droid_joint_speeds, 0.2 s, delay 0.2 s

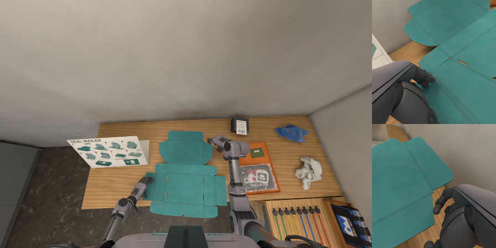R joints -8 1 100 30 -71 -40, 381 -191 942, -13 9 -99, 77 64 -5, 29, tips 16 16 109, 24 78 110, 5 44 74, -11 40 66, -27 38 60. L joints -42 17 89 88 -23 -73, 114 261 814, 3 -26 -97, -96 26 -10, 96, tips 15 18 119, 26 -105 124, 5 -106 125, -16 -106 122, -40 -102 103. Torso joints 706. Base. Head 0 69. Camera 216 0 1793, 36 0 -93, 0 -100 0

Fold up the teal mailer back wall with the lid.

[-0.30, 0.19, 0.50, 0.24, -0.29, 0.02, 0.70, 0.000, 0.000, 0.000, 0.000, 0.000, 0.000, 0.000, 0.000, 0.000, 0.000, 0.000, 0.000, 0.000, 0.000, 0.000, 0.00, 0.00, 0.00, 0.00, 0.00, 0.00, 0.00, 0.000, 0.000, 0.000, 0.000, 0.000, 0.000, 0.000, 0.000, 0.000, 0.000, 0.000, 0.000, 0.000, 0.000, 0.000, 0.000, 0.000, 0.000, 0.00, 0.00, 0.00]
